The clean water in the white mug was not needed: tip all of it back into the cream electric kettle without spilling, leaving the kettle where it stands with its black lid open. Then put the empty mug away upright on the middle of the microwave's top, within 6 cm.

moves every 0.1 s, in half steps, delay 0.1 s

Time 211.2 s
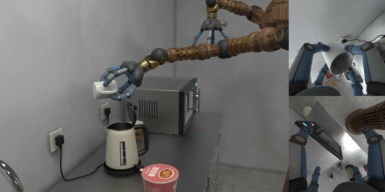C513 R606527691500600500468500405195t500390679i609500679m500609679r391500679e693473746 L464560558420550467505562579075t500548678i546500678m500453678r451500678e613524629

L516446564514490471500e492442503
L522448577513488472500e493452500
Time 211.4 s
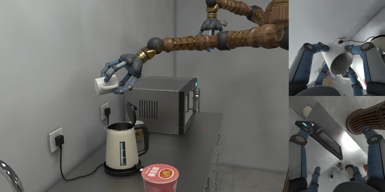C513 R606526691500600500468500405195t500390679i609500679m500609679r391500679e693473746 L465556565427560467510556582075t500548678i546500678m500453678r451500678e612513630

L526450586513486472500
L528454592514486474500
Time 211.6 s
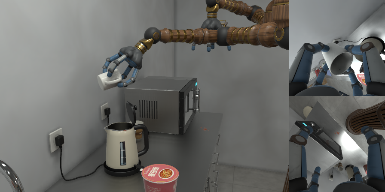C513 R606526691500600500468500405195t500390679i609500679m500609679r391500679e693473746 L468550574436569467511551585075t500548678i546500678m500453678r451500678e612507631

L532462594515486476500e492458496
L533466596514486478500e492460496
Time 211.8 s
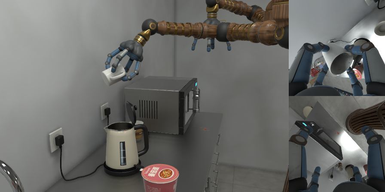C513 R606527691500600500468500405195t500390679i609500679m500609679r391500679e693472747 L471546584444577468511545588075t500548678i546500678m500453678r451500678e612502631

L535472597514486478500e488464493
L538478597514486478500e483466492
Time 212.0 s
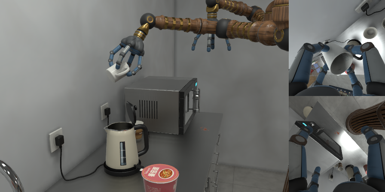C513 R606526691500600500468500405195t500390679i609500679m500609679r391500679e693473746 L475543595453582469510540591075t500548678i546500678m500453678r451500678e612497630

L541488598514486478500e484474491
L540490600516488480500e482474491
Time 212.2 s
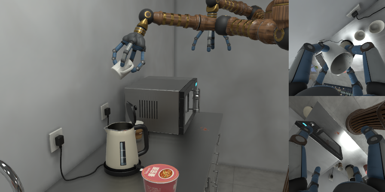C513 R606526691500600500468500405195t500390679i609500679m500609679r391500679e693473746 L481541609463589472507533594075t500548678i546500678m500453678r451500678e610491630

L542498599517488482500e479476490
L542502599518486481500e472480487
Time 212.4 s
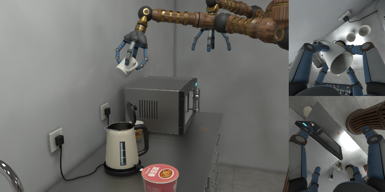C513 R606527691500600500468500405195t500390679i609500679m500609679r391500679e693473746 L485541620471592475504527596075t500548678i546500678m500453678r451499678e609488629

L544506598518486481500e470484487
L544508595519486482500e471488488
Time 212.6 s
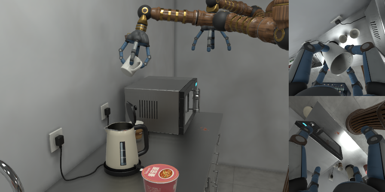C513 R607526691500600500468500405195t500390679i609500679m500609679r391500679e693473746 L489541629477595478502523597075t500548678i546500678m500453678r451499678e608487628

L545512597519486482500e474486486
L544514595519486482500
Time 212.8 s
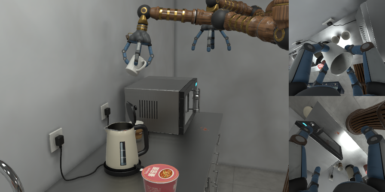C513 R606526691500600500468500405195t500390679i609500679m500609679r391500679e693473746 L493542640484597484497516599075t500548678i546500678m500453678r451499678e607486627

L546516594521486484500
L547518596522486483500e472500487
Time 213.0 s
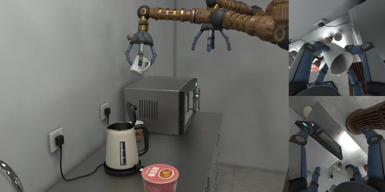C513 R606526691500600500468500405195t500390679i609500679m500609679r391500679e692473746 L498544650491599489493510599075t500548678i546500678m500453678r451499678e604484626

L547518596522486483500i456496477r541506481e471498486
L546516594522486486500e471500488
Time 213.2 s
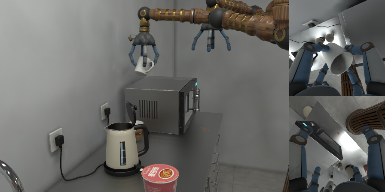C513 R606526691500600500468500405195t500390679i609500679m500609679r391500679e692473746 L503546662498600497488503599075t500548678i546500678m500453678r451499678e603484625

L548518593523486484500
L549518595523486484500
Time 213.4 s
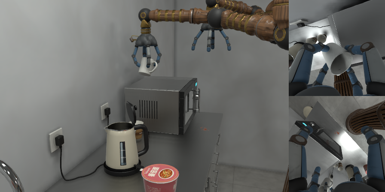C513 R606527691500600500468500405195t500390679i609500679m500609679r391500679e692473746 L508548673503600504482497598075t500548678i546500678m500453678r451499678e601483624

L548518593524486486500
L548518593524486486500e483514492
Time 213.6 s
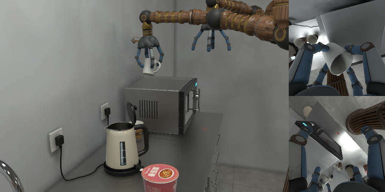C513 R606526691500600500468500405195t500390679i609500679m500609679r391500679e692473746 L513550683508599512476490597075t500548678i546500678m500453678r451499678e600484624

L549518595524484486500e481516493
L547514596524484489500e485520496
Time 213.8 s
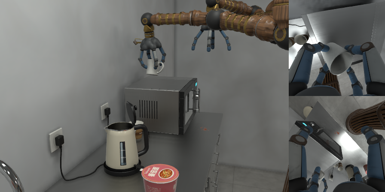C513 R606526691500600500468500405195t500390679i609500679m500609679r391500679e692473746 L517552694512597521470483594075t500548678i546500678m500453678r451499678e599485624

L546516594525484491500e486524500
L544520591523484492500e488528501
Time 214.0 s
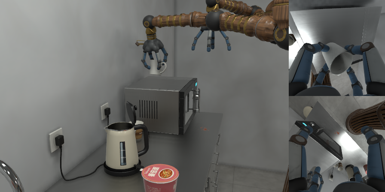C513 R606527691500600500468500405195t500390679i609500679m500609679r391500679e692473746 L522553705514595530464477590075t500548678i546500678m500453678r451499678e599486624

L541526583522486493500e487534502
L533534564517490493500e486538497
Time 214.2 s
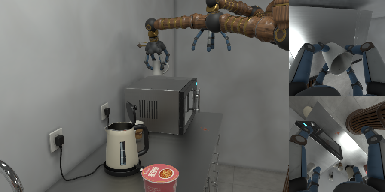C513 R606526691500600500468500405195t500390679i609500679m500609679r391500679e692473746 L526556716515592537458472586075t500548678i546500678m500453678r451499678e599488624

L522544541514492496500e486540500
L513542520e487536499
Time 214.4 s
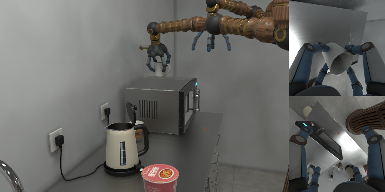C513 R607526691500600500468500405195t500390679i609500679m500609679r391500679e692473746 L528560723515589542454468583075t500548678i546500678m500453678r451499678e598491624

L509538503e489534498
L507528496r540507482e485524496
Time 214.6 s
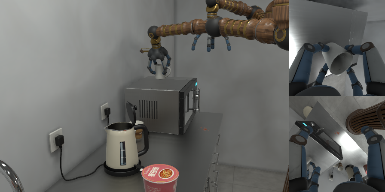C513 R606526691500600500468500405195t500390679i609500679m500609679r391500679e692473746 L529564725515588544453467582075t500548678i546500678m500453678r451499678e599494625

L506520494
L506512494
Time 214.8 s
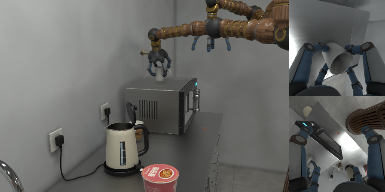C513 R606526691500600500468500405195t500390679i609500679m500609679r391500679e692473746 L529568725515588545453466582075t500548678i546500678m500453678r451500678e599496625

L506510494
L504504495
